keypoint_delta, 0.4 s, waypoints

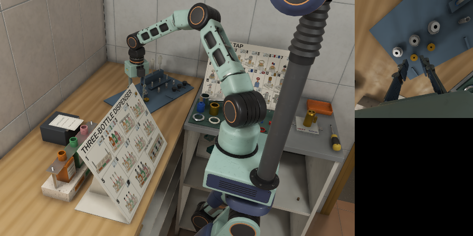R -140 806 1316, -1 100 0, 84 1 54, 39. Base. Camera 1722, 4 57 82, 100 -7 0

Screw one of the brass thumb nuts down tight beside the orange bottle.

R500533500500501503500499502 B500500500
